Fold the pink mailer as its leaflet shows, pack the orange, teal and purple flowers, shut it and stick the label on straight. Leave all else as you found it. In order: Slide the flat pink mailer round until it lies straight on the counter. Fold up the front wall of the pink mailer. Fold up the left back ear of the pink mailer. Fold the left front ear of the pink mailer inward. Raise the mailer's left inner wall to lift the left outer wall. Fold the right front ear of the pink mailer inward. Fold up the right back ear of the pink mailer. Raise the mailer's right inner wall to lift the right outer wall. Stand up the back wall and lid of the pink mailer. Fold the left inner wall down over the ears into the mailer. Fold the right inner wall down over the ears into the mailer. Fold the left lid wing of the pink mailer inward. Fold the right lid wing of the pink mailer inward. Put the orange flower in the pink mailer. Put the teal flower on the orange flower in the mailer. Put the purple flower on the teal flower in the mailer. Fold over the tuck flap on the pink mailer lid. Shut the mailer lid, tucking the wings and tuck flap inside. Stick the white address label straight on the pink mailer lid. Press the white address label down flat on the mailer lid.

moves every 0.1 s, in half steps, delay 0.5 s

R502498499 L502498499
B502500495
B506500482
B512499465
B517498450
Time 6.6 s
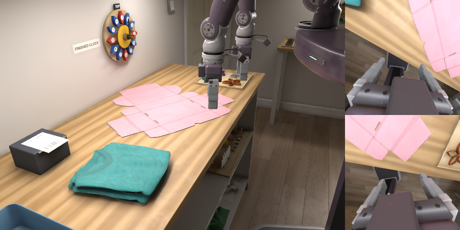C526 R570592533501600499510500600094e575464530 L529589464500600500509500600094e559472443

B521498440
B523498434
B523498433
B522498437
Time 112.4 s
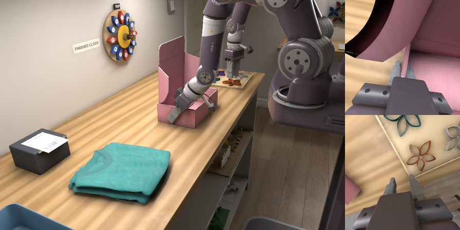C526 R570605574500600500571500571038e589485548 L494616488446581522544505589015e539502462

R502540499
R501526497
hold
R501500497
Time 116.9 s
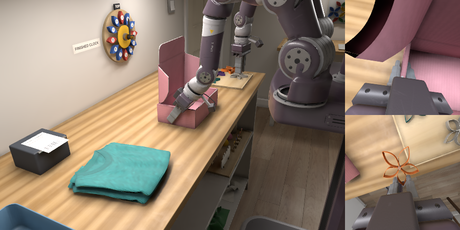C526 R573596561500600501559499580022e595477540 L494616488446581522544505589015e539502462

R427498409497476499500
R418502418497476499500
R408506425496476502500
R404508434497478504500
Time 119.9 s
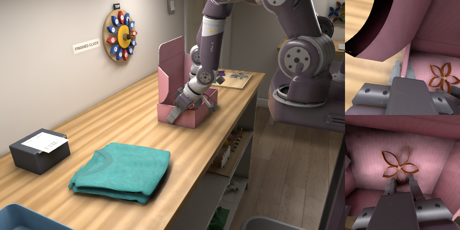C526 R523621511500600500517500598036e555501510 L494616488446581522544505590015e539502462

R509384500
R515390508
R534418537499498498500
R554450567499496498500
R567480587499494498500
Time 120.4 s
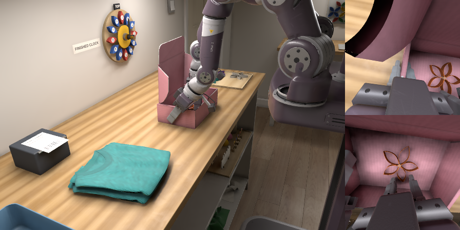C526 R522613511500600500517500598036e557498509 L494616488446581522544505590015e539502462

R571498592502490499500
R573506595502488499500
R568510595502490499500
R559514600501490497500
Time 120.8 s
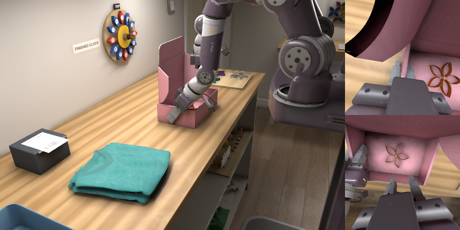C526 R528593517499600500516500599036e570483511 L494616488446581522544505590015e539502462

R551518604503488496503
R542524609504488498500
R534526611502490499500
R531526610502490499500
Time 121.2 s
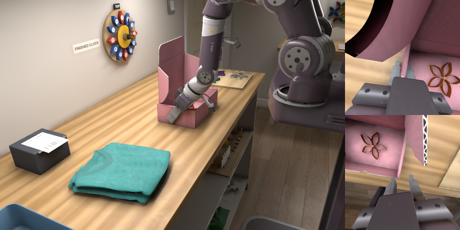C526 R542593537499600499509501600036e579478521 L494616488446581522544505589015e539502462

R531526610504488498500
R532526612504488500500
R529524602503490501500
R520516566
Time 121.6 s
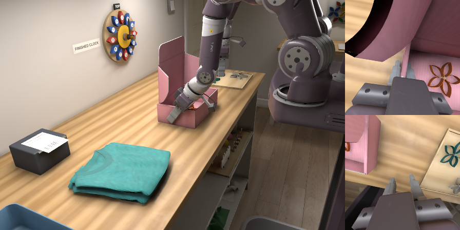C526 R552598559500600499501501600039e583481535 L494616488446581522544505589015e539502462

hold
hold
hold
R495506534502500499500
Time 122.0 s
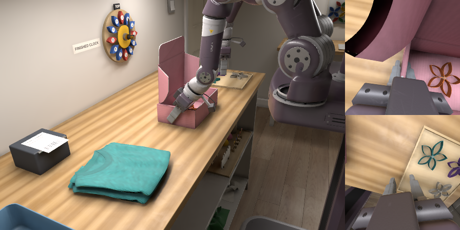C526 R558603583500600499493501600039e585488550 L494616488446581522544505589015e539502462

R489514571
R488522582
R490530574
R495540547
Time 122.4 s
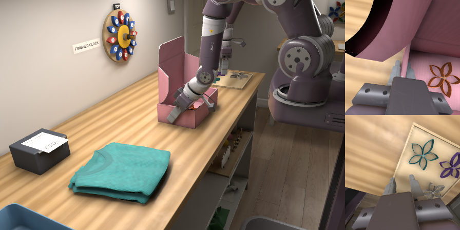C526 R560605588500600499491501600039e586492555 L494616488446581522544505589015e539502462

R497548520
R498546505
R500536500
R501518497
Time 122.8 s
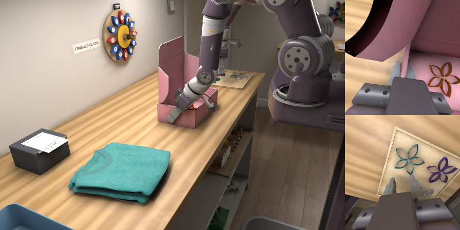C526 R558609603500600499491501600039e585499561 L494616488446581522544505589015e539502462

hold
hold
R499498498502500499497
R499498498502500499496
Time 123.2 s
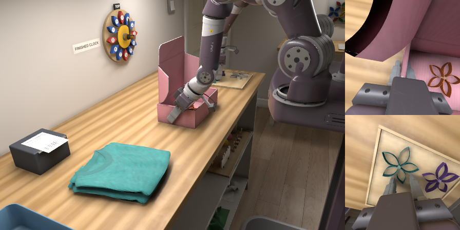C526 R557619607500600499491501600039e583510567 L494616488446581522544505589015e539502462

hold
R501498497500500500497
hold
R501498497500500500497
hold
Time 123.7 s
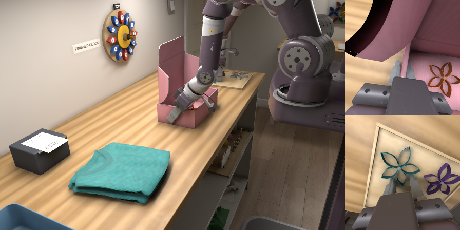C526 R557621607500600500491500600039e583511567 L494616488446581522544505589015e539502462

R499498498500500500497
hold
R502498499500500500497
hold
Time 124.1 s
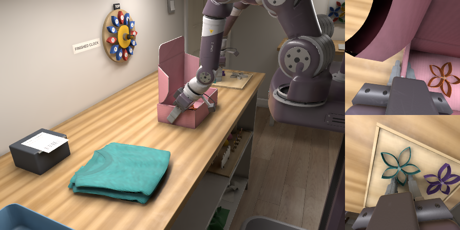C526 R557621607500600500491500600032e583511567 L494616488446581522544505589015e539502462

hold
hold
hold
R499484498
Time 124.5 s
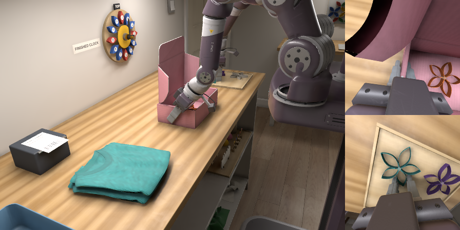C526 R557621607500600500491500600026e583511567 L494616488446581522544505589015e539502462

R500464496500500500497
R507428487500500500496
R513402473500500500509
R512410436500500500509
R506438401
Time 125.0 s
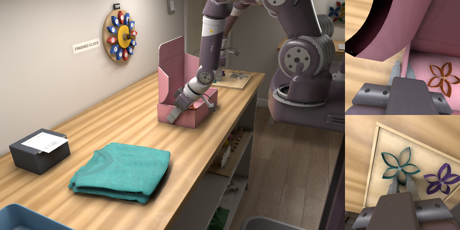C526 R557620607500600500491500600024e583511567 L494616488446581522544505589015e539502462

R500464381
R497478374
R496484372497500499509
R495486370
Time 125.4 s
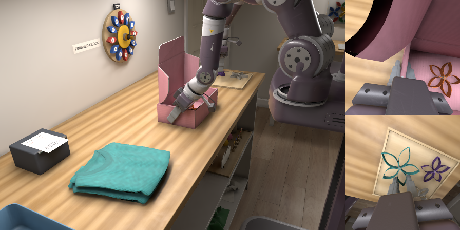C526 R559604603500600501491499600023e586500562 L494616488446581522544505589015e539502462

R494486373
R490488370
R480492371496502500500
R469494377
